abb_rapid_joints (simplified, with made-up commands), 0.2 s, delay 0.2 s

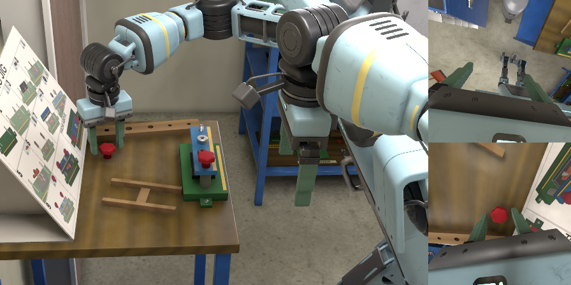R joints 113 42 -95 81 -91 83 -75, 584 -285 34, 0 0 -100, 91 42 0, 51. L joints 14 129 56 129 -38 90 -117, 285 230 335, 0 0 -100, 0 -100 0, 110. Torso joints 408. Base. Camera 486 960 876, -10 -83 -56, -100 9 5
T_ROB_R: MoveAbsJ [113.3,42.1,-95.1,81.1,-91.3,82.8,-75.4], v10, fine, tool0;
T_ROB_R: g_MoveTo 50.8;
T_ROB_L: MoveAbsJ [13.5,128.7,55.9,129.2,-37.8,90.3,-116.5], v10, fine, tool0;
T_ROB_L: g_MoveTo 110.0;
Set_torso [407.9];
Set_base [0.0,0.0,0.0];

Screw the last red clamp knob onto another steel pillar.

T_ROB_R: MoveAbsJ [113.3,42.1,-95.0,81.1,-91.3,82.8,-75.4], v10, fine, tool0;
T_ROB_R: g_MoveTo 0.4;
